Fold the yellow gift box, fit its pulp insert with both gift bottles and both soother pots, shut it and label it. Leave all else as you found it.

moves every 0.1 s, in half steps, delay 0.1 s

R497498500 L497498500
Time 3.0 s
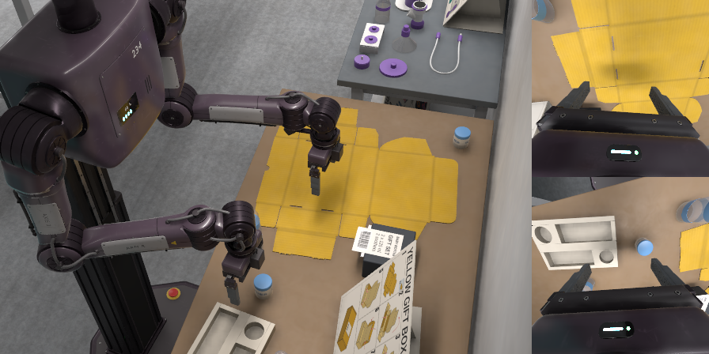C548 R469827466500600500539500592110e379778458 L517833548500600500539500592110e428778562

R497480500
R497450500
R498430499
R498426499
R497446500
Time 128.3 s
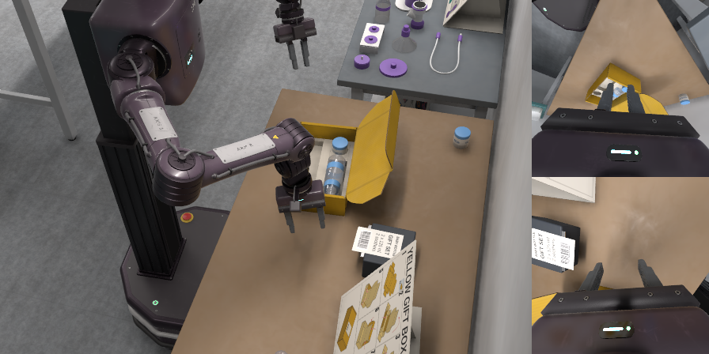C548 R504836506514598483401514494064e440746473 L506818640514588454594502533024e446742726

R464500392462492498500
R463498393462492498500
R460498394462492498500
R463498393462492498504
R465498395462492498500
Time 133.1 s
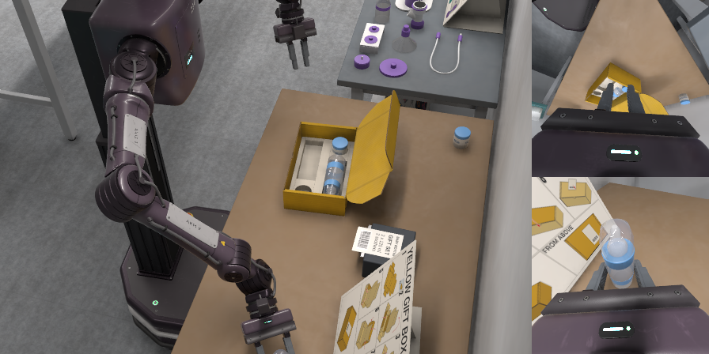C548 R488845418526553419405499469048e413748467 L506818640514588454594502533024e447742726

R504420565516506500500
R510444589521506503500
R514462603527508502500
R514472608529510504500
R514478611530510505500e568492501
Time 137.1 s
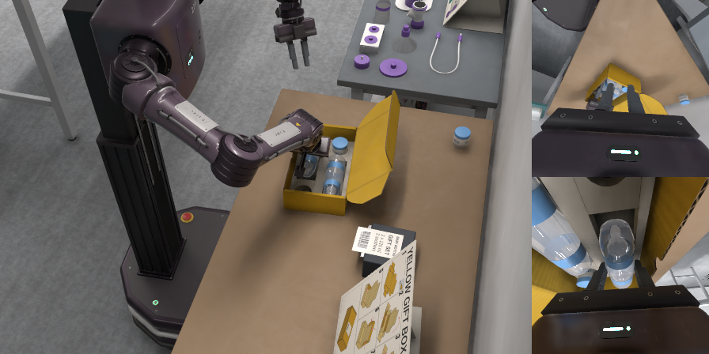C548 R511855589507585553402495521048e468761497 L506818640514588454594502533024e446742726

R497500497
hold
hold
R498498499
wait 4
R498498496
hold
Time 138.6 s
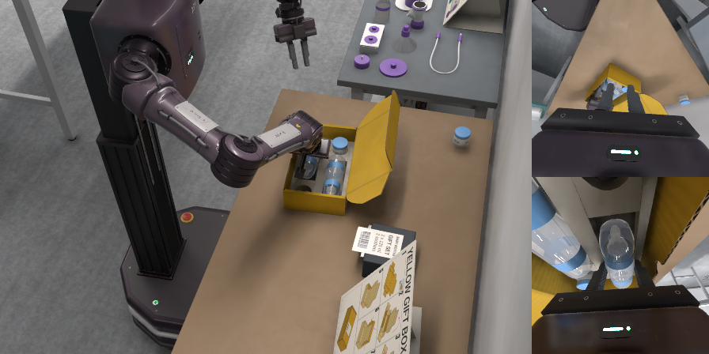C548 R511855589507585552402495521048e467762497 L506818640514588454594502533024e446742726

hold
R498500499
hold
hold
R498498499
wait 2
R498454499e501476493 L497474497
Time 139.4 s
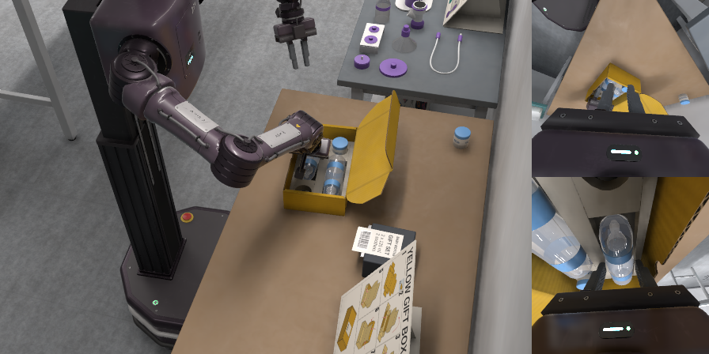C548 R511855589507585552402495521053e467762497 L506818640514588454594502533024e446742726

R497410497e497450479 L497450497
R492398485500504500500e488444468 L496442499
R483410471500508500500 L496446499
R472434444499514502500 L498466499
R462460419499518502500
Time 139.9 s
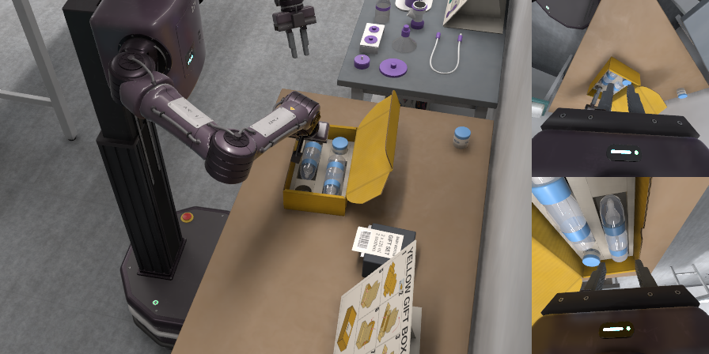C548 R509835586509585552403496524053e464751490 L506806641515587454594502533024e445741727

R456474408497520500500
R456476408497522500500 L497498497
R456476408497522500500e403480447
R456478408497522500500e395478453
R454478409497522500500e391480463
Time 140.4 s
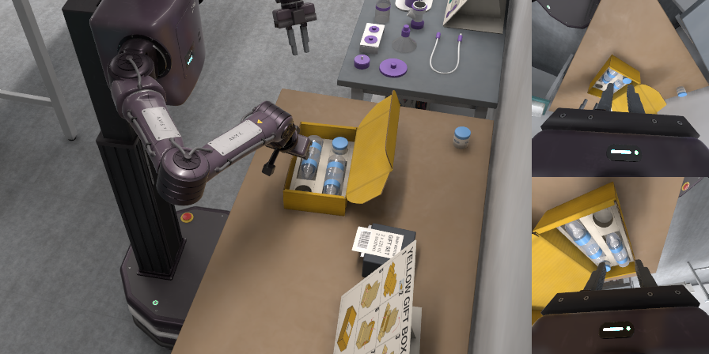C548 R498827562519586547410496543053e440746473 L506805640514588454594502533024e445741726

R456476408497522500500
R456476408497522500500
R456478408497522500500
R456478408497522500500
R457478415497520500500
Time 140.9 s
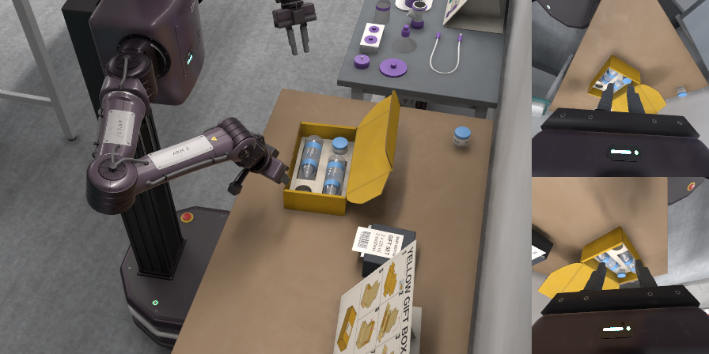C548 R486821537529587540421498562053e407742467 L506805640514588454594502533024e445741726

R473486449499512502500
hold
R501500498
hold
hold
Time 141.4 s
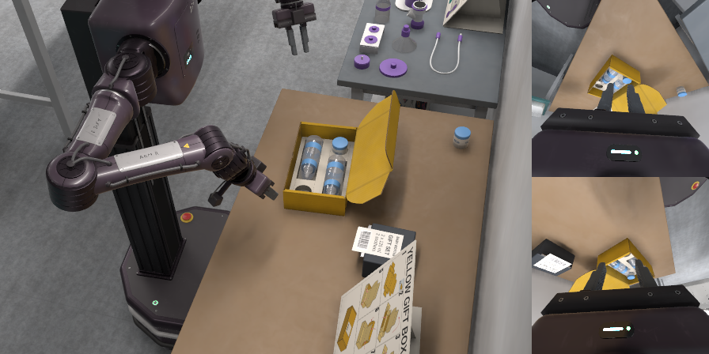C548 R480818525532588536427498569053e392742469 L506805640514588454594502533024e445741726

hold
L494496500
R496500502 L496496499
L497498497
hold
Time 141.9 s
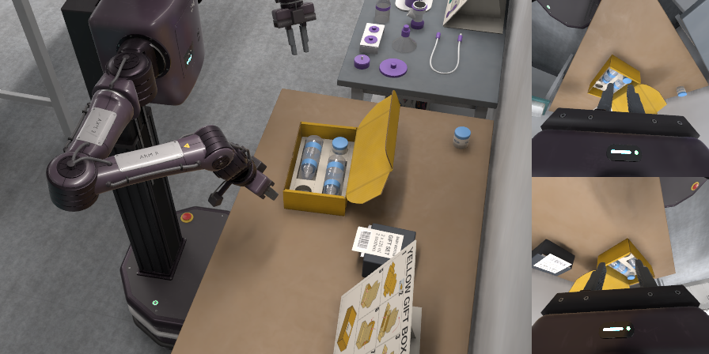C548 R480818525532588536427498569053e392742469 L505805640514588454594502533024e445741726

hold
hold
B500500498
B502501491
B505503480
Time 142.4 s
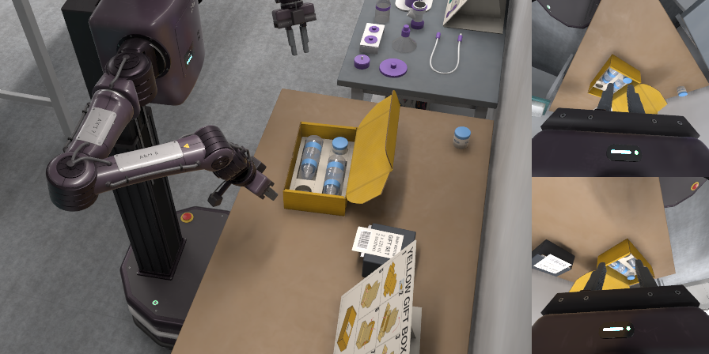C548 R480818525532588536428498569053e391742469 L506805639514588454595502532024e445741726

B507504468
B510505456
B512506447
B514508439
B515508432
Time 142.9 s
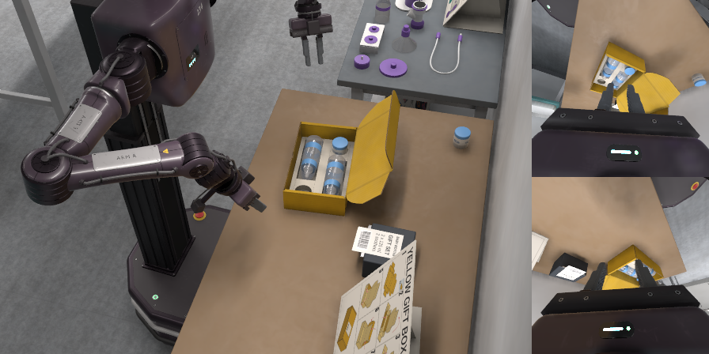C548 R473818515537588531439498580053e379742474 L516805625507588452598502517024e467741721

B516508427
B517509425
B517509425
B516508425
B516508428
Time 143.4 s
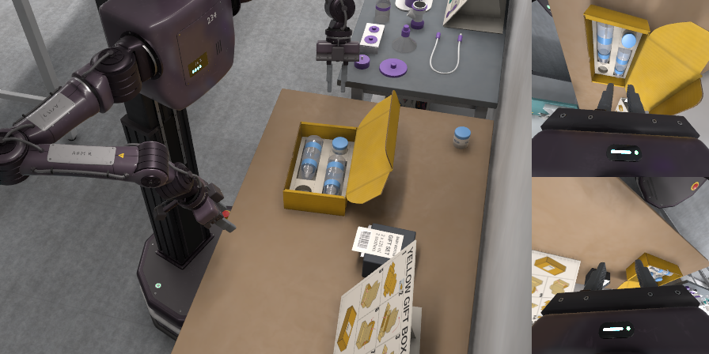C548 R456818502544588519464498593053e355742488 L529805595493588452599502489024e508741701

B515508434
B513507441
B511506449
B509505459
B507504470
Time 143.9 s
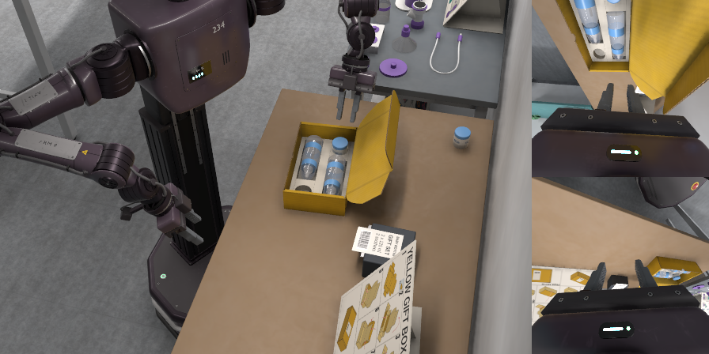C548 R440818494547588508487498599053e337742505 L532805568482588455594502466024e537741675

B504502482
B501501493
hold
hold
hold
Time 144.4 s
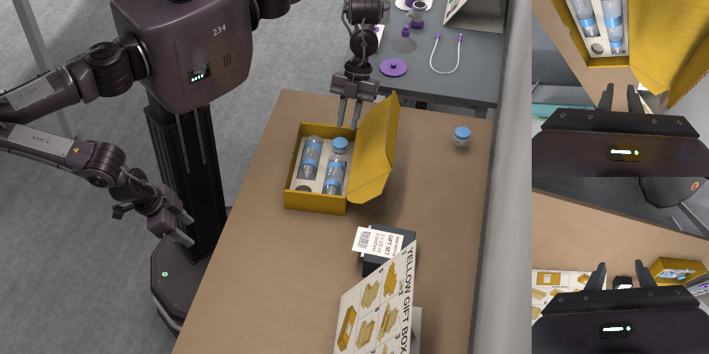C548 R437818494548588506491498600053e334742511 L532805563480588456593502462024e544741668

hold
L506494502500498497504
L533464513502492486500
L563434526501486474508
L577424533502482470500
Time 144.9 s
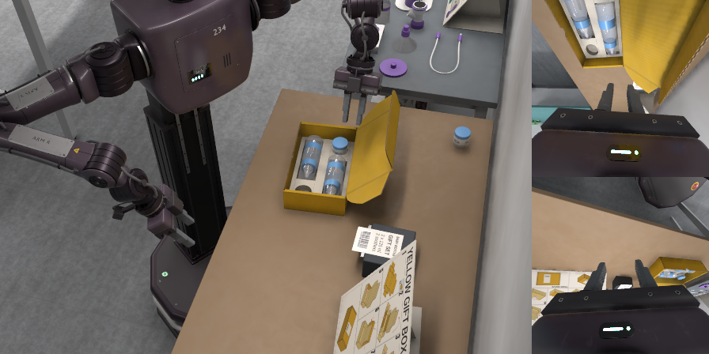C548 R437818493548588506491498600053e334742510 L537800565488589456594495466024e543741669

L583428536505480470512
L595450538508478473500
L602474541510476477506
Re501502498 L604504546510474485500e496482505
L601528546511474491504e493476505
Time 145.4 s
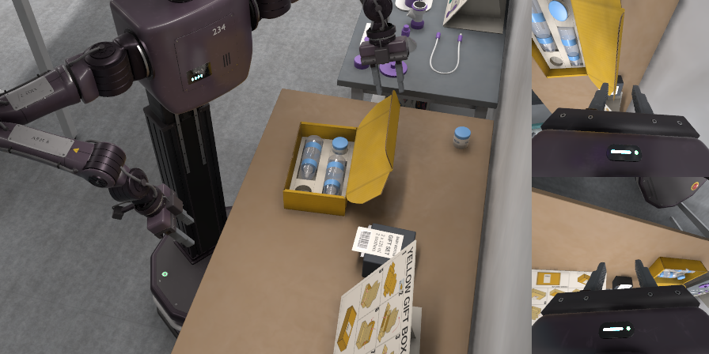C548 R437818494548588506491498600053e334742510 L562786575519591462595473484043e541741671

L595544546511474494500e497476500
L591552545511474496505
L588558542513474501500
L586562541512476505504
L581568541512478508500
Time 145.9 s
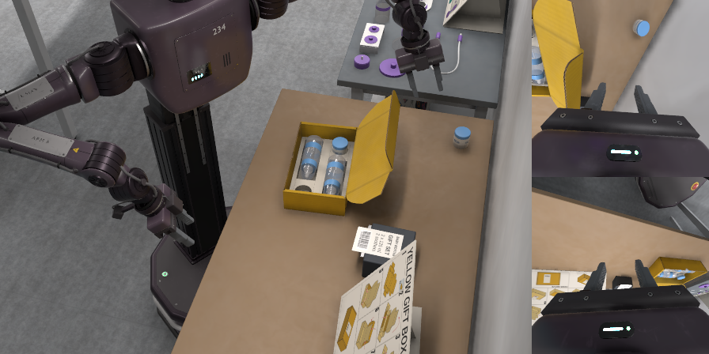C548 R437818494548588506491498600053e334742511 L588800586528594478596473504056e542736670

L576572540512478511504
L571576538511480515500
L565580535510480519504
L562582536511482523500
L559584533510482525500
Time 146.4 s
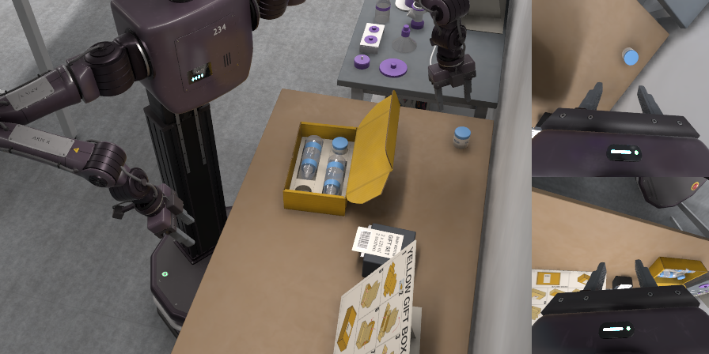C548 R437818494548588506491498600053e334742511 L609820597516598492597486521064e550741660

L549586527510484522500
L537586522508488518500e531538407
L521580513505494510500e521526428
L508568507502498501503
L499540504
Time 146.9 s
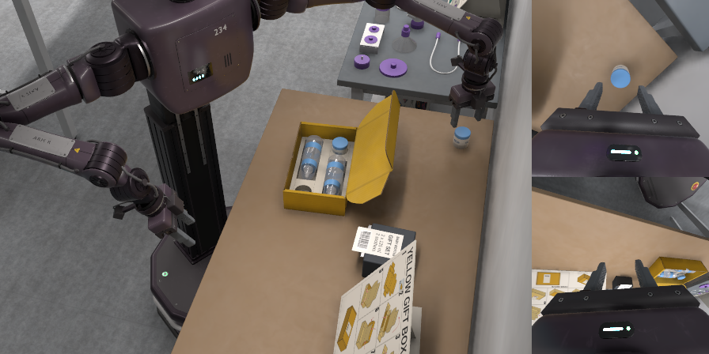C548 R437818494548588506491498600053e334743511 L620844602499600500595501531064e559751638

L497512503
hold
hold
hold
hold
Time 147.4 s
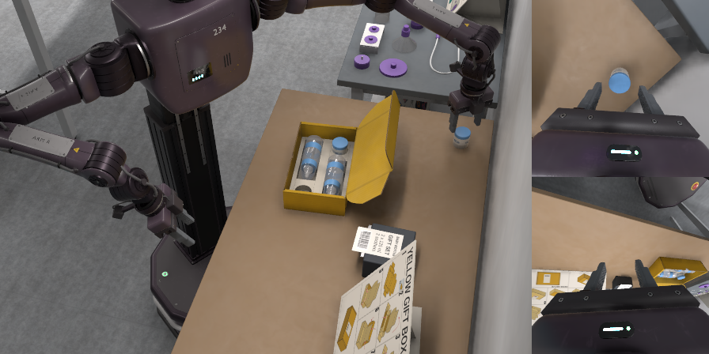C548 R437818494548588506491498600053e333743511 L619847602500600500595500531067e559753636

hold
hold
hold
L497498500
L498498499
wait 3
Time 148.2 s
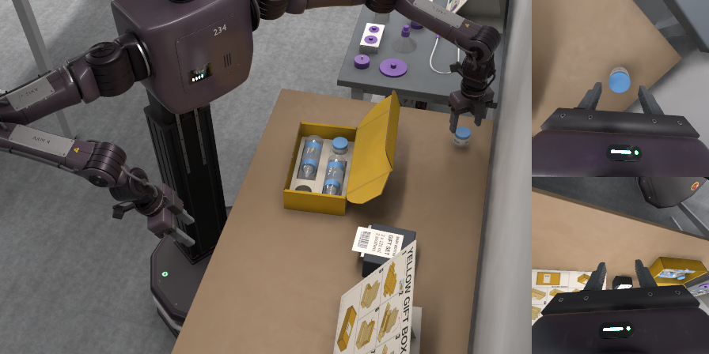C548 R437818494548588506491498600053e333743511 L620847602500600500595500531067e559753636

L494514500
L493532502
L493538502
L496534502
L496520502
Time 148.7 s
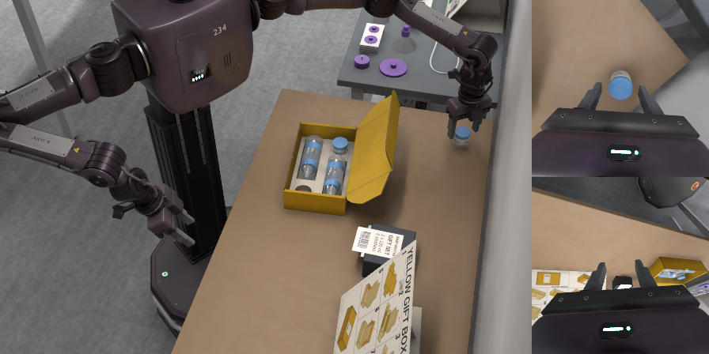C548 R437818494548588506491498600053e333743511 L619854602500600500595500531067e559756634

hold
hold
hold
L497498500500500500470
hold
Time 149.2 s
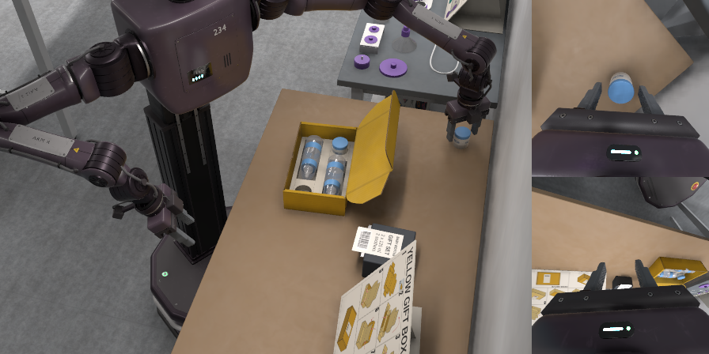C548 R437818494548588506491498600053e333743511 L619856602500600500595500531067e559757634

hold
hold
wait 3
L497498500500500500492
hold
hold
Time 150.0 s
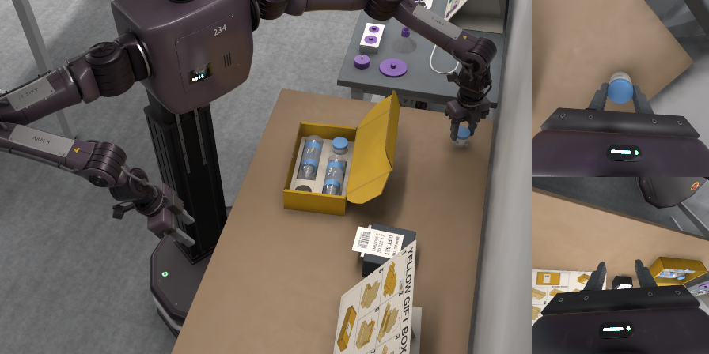C548 R437818494548588506491498600053e333743511 L619856602500600500595500531043e559757633

L497452500
L498406499
L501388493500498494500
L505390483501496487500
L511394470500496482500
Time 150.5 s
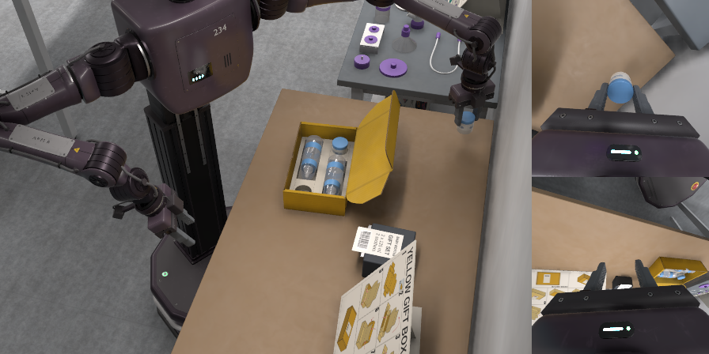C548 R437818494548588506491498600053e333743511 L620837601503600500595497532043e558751639

L513402461500496479500
L505414461499496480500
L496426468499496486500e502474504
Re503500497 L489434470499498489500e503460497
Re501500496 L478444470501498493500e501454496
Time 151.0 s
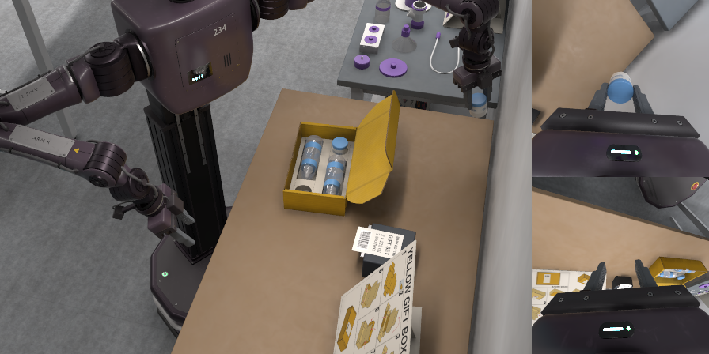C548 R437818494548588506491498600053e334743511 L621813591520598500592481535043e557744644

Re501500496 L467456474500496497500e500454494
L463462476e498452493
Re501494496 L453462475502498501500e495450490
L437462472502496507500e496446486
L423464470502496510500e495440482
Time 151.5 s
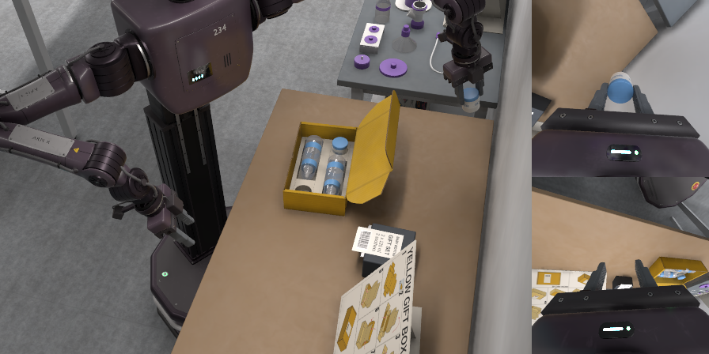C548 R437818494548588506491498600053e333743511 L611802583521598501590480537043e557731644

L410464466501496511500e490438484
L403464465501496514500e489440479
L400464466501496517500e490446475
L400466463501496517500e490450472
L398466461502496515500e489454470
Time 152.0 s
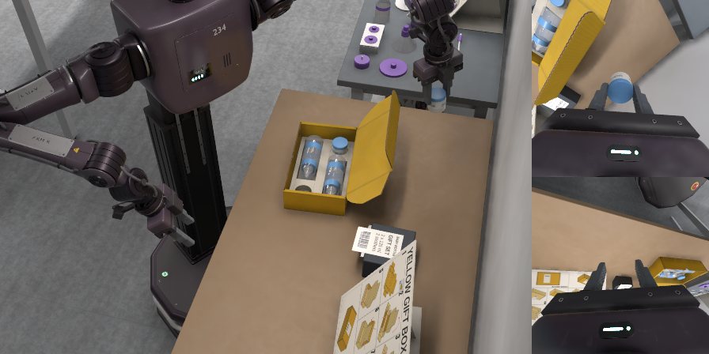C548 R437818494548588506491498600053e334742511 L586793574509600503591490541043e554716640

L398464461501496514500e489460470
L398464461500496516500e491466471
L398464461500496516500e492470469
L400466460501496517500e492474467
L400466460501498517500e493478465
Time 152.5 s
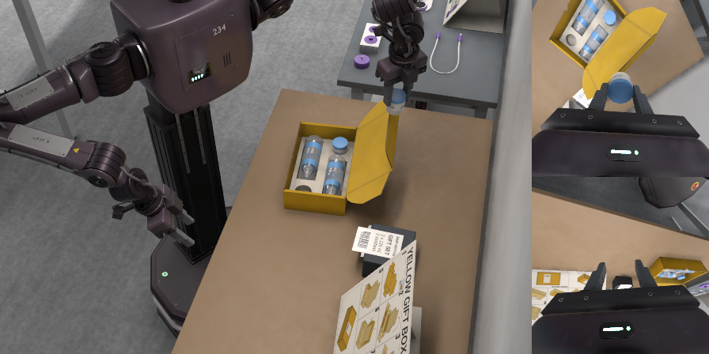C548 R437818494548588506491498600053e334742511 L559783563496600505589501546043e551705634

L398466461500498516500e488472465
L398468461500496516500e484466467
L394482463500496516500e491480465
L396502467500498516500e501498466
L408536478498498514500e515520468
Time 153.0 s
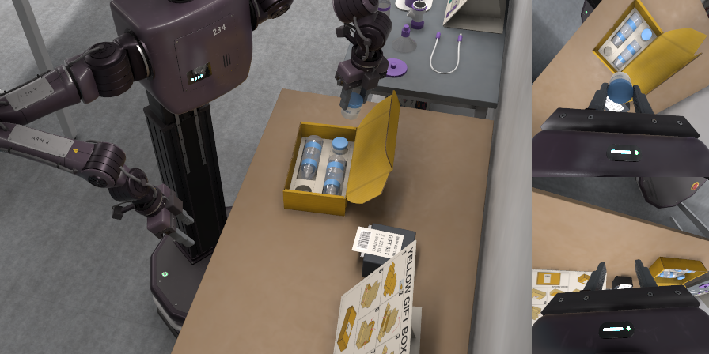C548 R437818494548588506491498600053e334742511 L531777553483598506586512549043e548698625

L423566491499498510500e526538470
L442586502e527544473
L457596507498500506500e528550474
L464600511e531562474
L467600514e528572468
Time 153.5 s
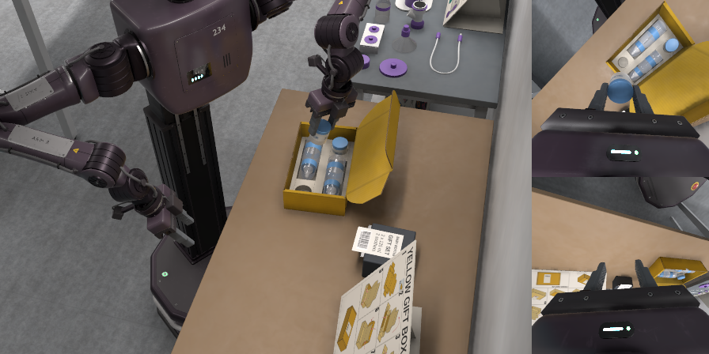C548 R437818494548588506491498600053e334742511 L514798552477597506585517550043e553706617

L467600514e525574469
L467600514e516566464
L467600514e512566462
L470592513e509568468
L481556510
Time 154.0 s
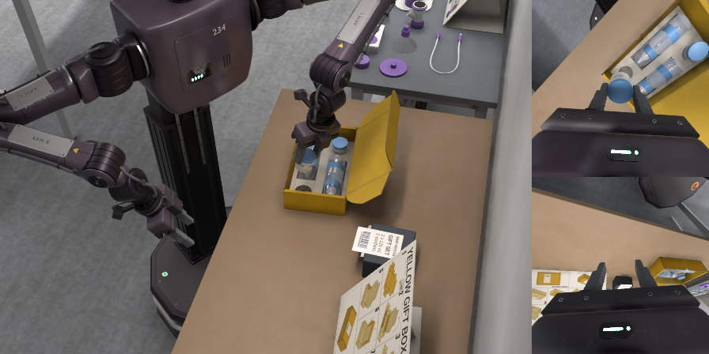C548 R437818493548588506491498600053e334742511 L505826556476597506585518550043e559725608

L493518505
hold
hold
hold
L502498501
L504498501
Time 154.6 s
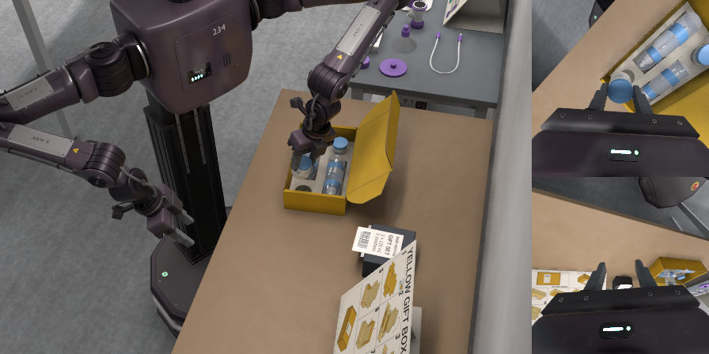C548 R437818494548588506491498600053e334742511 L504831556476597505585518550044e560731606

hold
L503500503
hold
hold
hold
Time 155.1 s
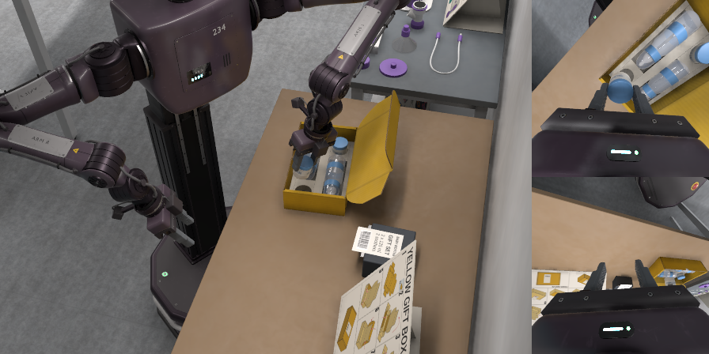C548 R437818494548588506491498600053e334742511 L504831556476597505585518550044e560731606

L499532504500498500500
L499566504e500542482
L499572504e502558489
L499558504
L499542504498498499500
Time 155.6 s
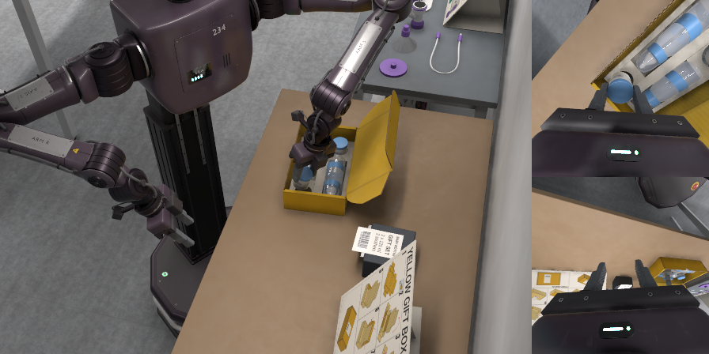C548 R437818493548588506491498600053e334742511 L504844556476597506584518551044e560738604

L500526503e498524496
L506512502e500520506
L511504499498500499500e500512506
L506502500498500490500e500504494
L497502503496500480500
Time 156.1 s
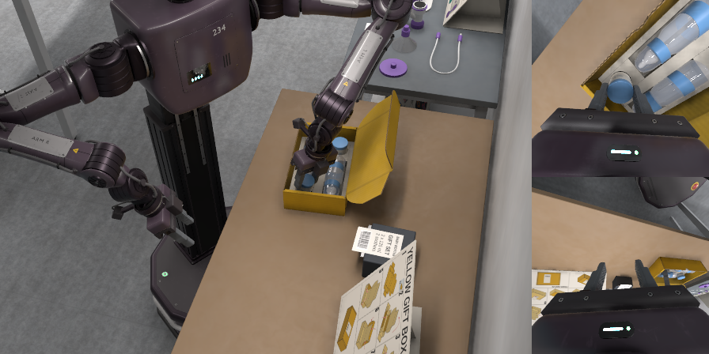C548 R437818494548588506491498600053e334742511 L505849556478597504584517551044e560745604

L492504503495500475500
L492506503494500476500
L495506503496500480500
L497510503498500485500
L499518504
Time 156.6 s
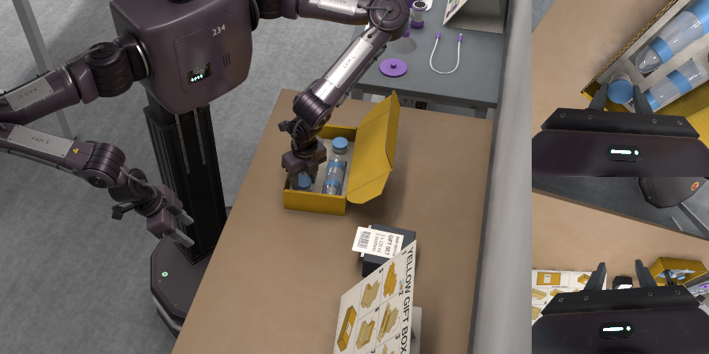C548 R436818493548588506491498600053e334742511 L504851556498600501586502551044e558746596

L499520504e495520496
L500514503e499520504
L500504503498500499500e500506500
Le500498497
hold
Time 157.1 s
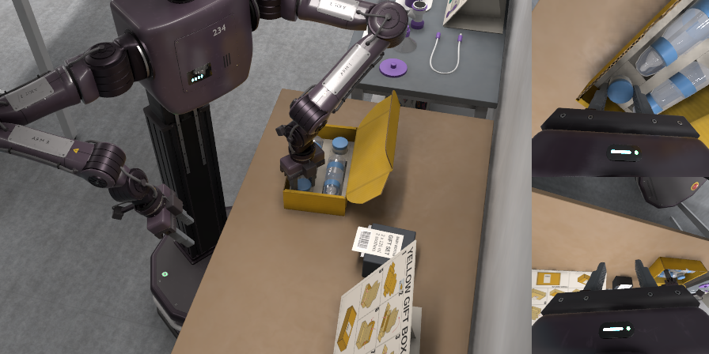C548 R437818494548588506491498600053e334742511 L504854557500600500586500551044e557749594

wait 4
L499500502
hold
hold
L500500503500500500510
L500498503500500500508
hold
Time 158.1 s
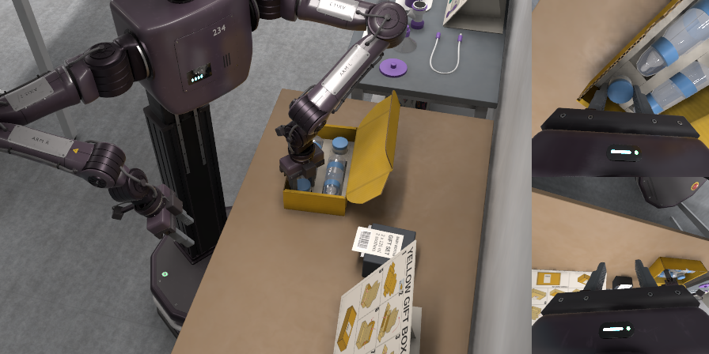C548 R437818493548588506491498600053e334742511 L503854557501600500586499551044e556749593

hold
L500500503
hold
hold
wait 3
R539506505503516508492 L500458503
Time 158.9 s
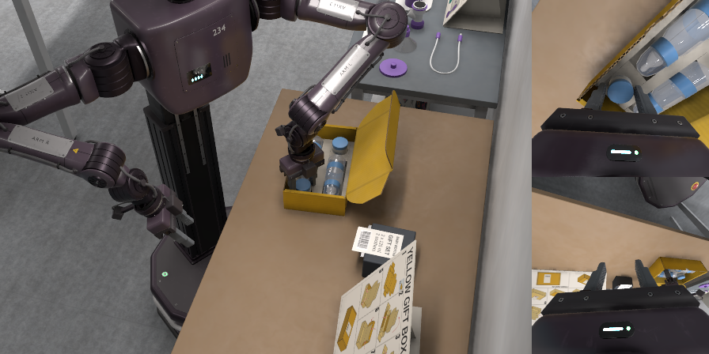C548 R437818493548588506491498600053e334742511 L503854557501600500586499551052e556749593

R578514508505532515485 L499416502
R594518508505536518500 L503404500
R594518508507536519477 L503412503
R591516508508538518500 L502444504
R589514511507538517477
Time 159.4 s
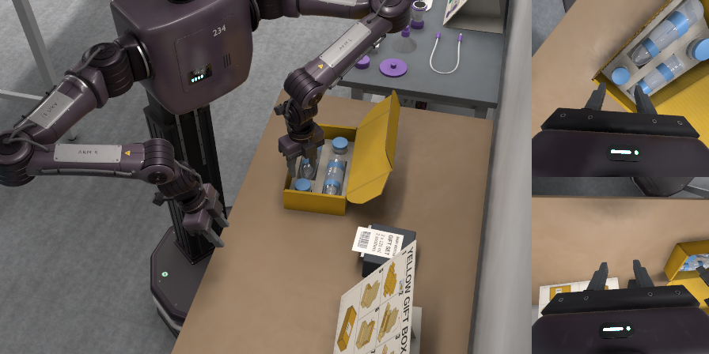C548 R458822494535594500521493598039e358742488 L503834556500600500586500551052e558740597

R589514511505538518500
R590514510505538518492
R590516510507536517500e650500493
R589516511508536518494 L500498503
R589516511508536518500e639496521
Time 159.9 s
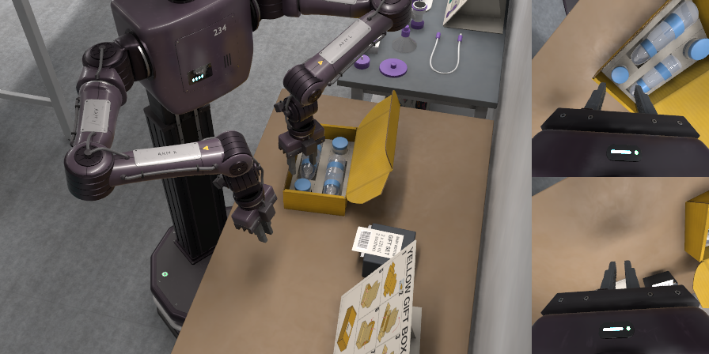C548 R483827496517598497555493583008e398743478 L504833557501600500586499551052e558738597

R589516511505536518493e640488535
R589514511505536518500e635484549
R581512510505534515500e620482560
R549506505503522508500e572488542
R514500502
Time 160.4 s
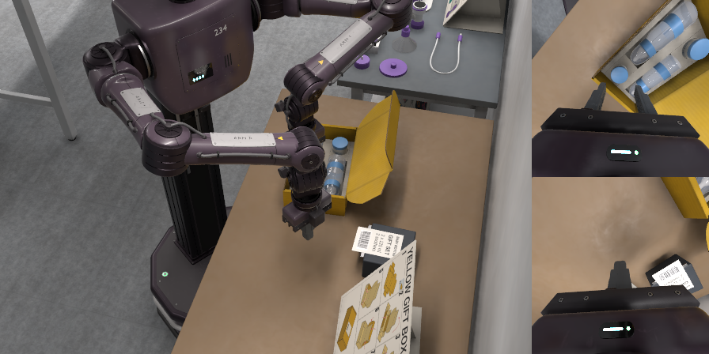C548 R507831499500600500580500561000e435739488 L504833557500600500586500551052e558738597

hold
hold
hold
hold
hold
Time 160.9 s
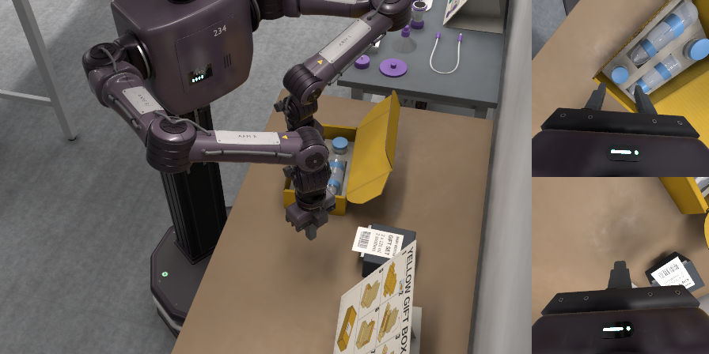C548 R507832499500600500580500559000e437739490 L504833557501600500586499551052e558739597

hold
R497498500
hold
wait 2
B499499503
B497498511
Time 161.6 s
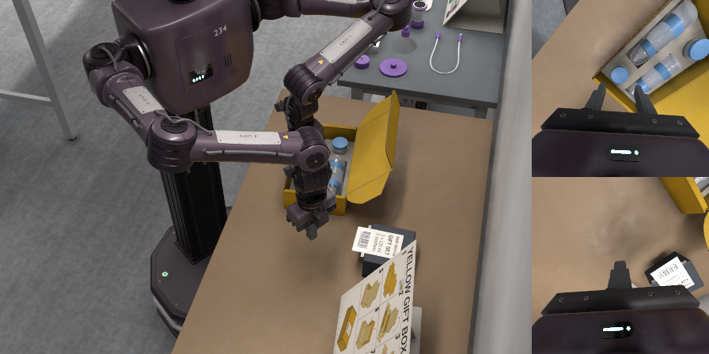C548 R507832499500600500580500560000e438739490 L504833557500600500586500551052e558739597

B493496522
B489493534
B486491545
B483489555
B481487562
